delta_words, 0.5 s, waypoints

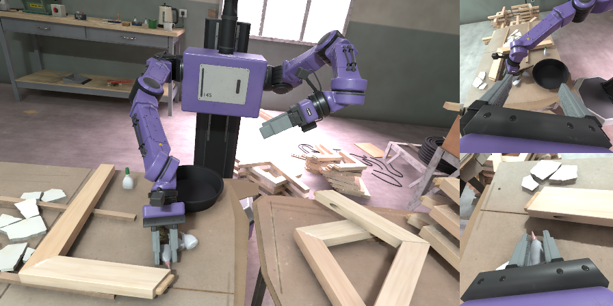R -91 525 453, 17 77 -62, -96 0 -27, 28. L 124 259 650, -82 57 3, 20 24 95, 94. Camera 545, 5 46 89, 99 -11 0

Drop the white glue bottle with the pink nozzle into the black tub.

R left 2 up 25 away 5 tipaway 0 close 4 L right 0
